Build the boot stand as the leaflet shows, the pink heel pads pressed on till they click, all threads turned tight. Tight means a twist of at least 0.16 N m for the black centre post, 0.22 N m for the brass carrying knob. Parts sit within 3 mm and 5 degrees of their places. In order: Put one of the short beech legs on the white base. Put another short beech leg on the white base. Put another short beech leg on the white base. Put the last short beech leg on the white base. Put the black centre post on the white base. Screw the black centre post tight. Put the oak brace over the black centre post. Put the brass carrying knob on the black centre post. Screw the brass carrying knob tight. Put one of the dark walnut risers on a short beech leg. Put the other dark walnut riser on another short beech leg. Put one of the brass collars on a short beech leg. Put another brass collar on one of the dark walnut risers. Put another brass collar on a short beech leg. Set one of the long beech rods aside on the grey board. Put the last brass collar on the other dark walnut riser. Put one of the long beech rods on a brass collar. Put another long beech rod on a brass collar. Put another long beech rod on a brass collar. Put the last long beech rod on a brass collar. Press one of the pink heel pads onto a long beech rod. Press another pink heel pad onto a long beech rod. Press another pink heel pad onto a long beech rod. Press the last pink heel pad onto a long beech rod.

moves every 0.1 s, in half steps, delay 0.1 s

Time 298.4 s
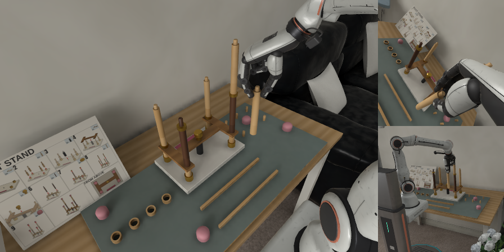C540 R542597406500600502409500541014t522549677i534584678m508583678r486560580l469559572e572521292

R427434463497494501500
R424432469499494502500
R422434472498492504500
R420434476498492504500
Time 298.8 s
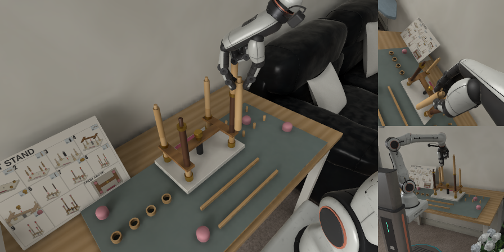C540 R525583398501600501407501536014t522549677i534584678m508583678r486560580l469559572e575521288

R420434480499492502500
R421436483499494502500
R419436486498494504500
R418436488500492504500
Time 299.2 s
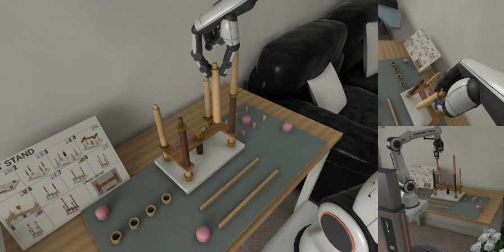C540 R507569393501600500405501531014t522549677i534584678m508583678r486560580l469559572e576521293

R418436488501492503500
R422442488501494503500
R429452489501494503500
R447478492
